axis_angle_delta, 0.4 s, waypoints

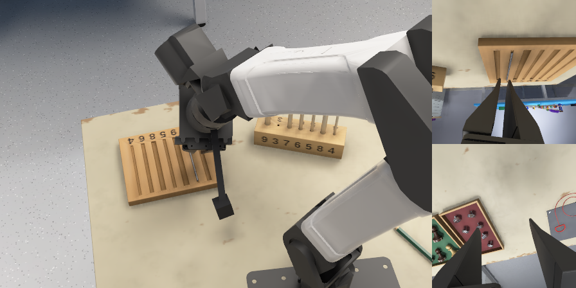R 304 -297 135, 3 -3 -100, 3 100 -3, 75. L 287 447 44, 60 14 -79, -1 99 17, 12. Camera -243 449 648, 66 -4 -75, -10 -99 -4

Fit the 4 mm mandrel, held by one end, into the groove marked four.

right position: 0.0 0.0 0.0
left position: -2.0 -4.3 2.2; rotation: 0.81 0.22 -0.55 30.8; gripper: 1.1
